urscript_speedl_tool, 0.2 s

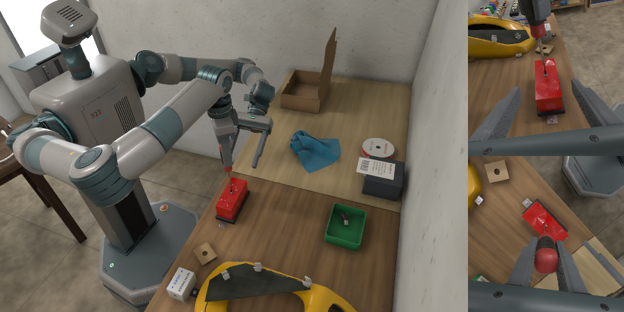R -82 653 705, 0 100 0, -24 0 97, 29. L -45 749 790, -35 50 -79, -92 0 40, 85. Base. Camera 875, -6 67 74, 100 9 0

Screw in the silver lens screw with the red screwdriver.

speedl(in_tool([-0.003, -0.001, 0.001, -0.03, 0.02, 2.00]), a=5) # right
rq_move(218) # right
speedl(in_tool([0.000, 0.000, 0.000, 0.00, 0.00, 0.00]), a=5) # left
rq_move(86) # left
set_base([0.000, 0.000, 0.00])
